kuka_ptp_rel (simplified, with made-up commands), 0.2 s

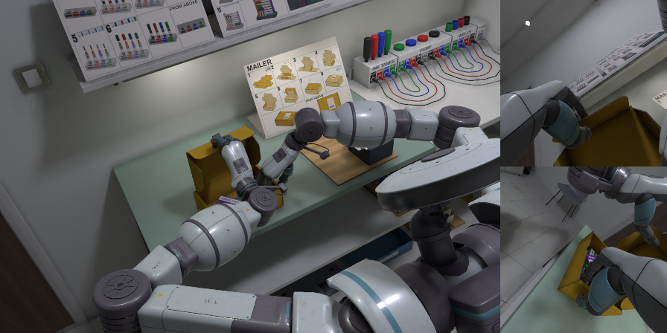R joints 117 34 -78 102 87 -59 -29, 753 49 869, 26 -1 -97, 0 100 -1, 18, tips 21 40 152, 30 78 154, 6 80 154. L joints 129 57 -105 128 -28 -80 105, 810 186 1053, 95 6 -31, -31 -2 -95, 13, tips 22 -40 153, 31 -73 155, 5 -74 154. Torso joints 282. Base. Camera -228 524 1879, 71 -29 -64, -46 -88 -11

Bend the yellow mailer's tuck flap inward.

R: PTP_REL {A1 2.09, A2 -0.09, A3 0.38, A4 -0.28, A5 1.90, A6 -1.20, A7 0.17}
R: GRIP(39.9)
R: SET_thumb({thumb_x 0.0, thumb_y -4.6, thumb_z 1.2})
R: SET_index({index_x 0.0, index_y 5.4, index_z 0.6})
R: SET_middle({middle_x 0.0, middle_y 6.5, middle_z 0.9})
L: PTP_REL {A1 3.28, A2 0.62, A3 0.64, A4 1.79, A5 8.72, A6 0.97, A7 -2.68}
L: GRIP(35.1)
L: SET_thumb({thumb_x -1.1, thumb_y 7.0, thumb_z 0.2})
L: SET_index({index_x -1.0, index_y -10.0, index_z -1.8})
L: SET_middle({middle_x 0.0, middle_y -5.7, middle_z 0.1})
SET_torso({t1 0.8})
